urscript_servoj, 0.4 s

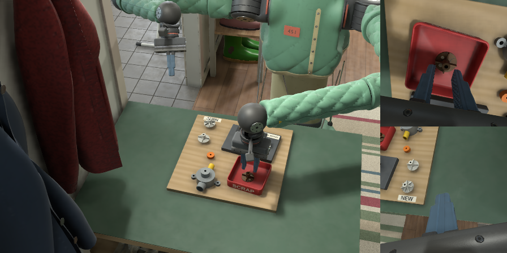R joints 137 93 -114 137 -96 71 -149, 574 -437 1002, 64 18 -75, 28 -96 0, 0. L joints 101 14 -97 79 102 -87 57, 856 -103 893, 0 0 -100, -12 -99 0, 26. Torso joints 466. Base. Camera 1878 28 2052, -69 -22 -69, -26 97 -5
servoj([2.3882, 1.6250, -1.9873, 2.3967, -1.6797, 1.2394, -2.5980]) # right
rq_move(255) # right
servoj([1.7702, 0.2489, -1.6969, 1.3735, 1.7721, -1.5218, 0.9905]) # left
rq_move(194) # left
set_torso([0.466])
set_base([0.000, 0.000, 0.0000])

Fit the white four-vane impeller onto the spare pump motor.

servoj([2.3877, 1.6258, -1.9879, 2.3960, -1.6799, 1.2385, -2.5991]) # right
servoj([1.8330, 0.2108, -1.6583, 1.3678, 1.8252, -1.5817, 1.0299]) # left
set_base([0.000, 0.000, 0.0001])
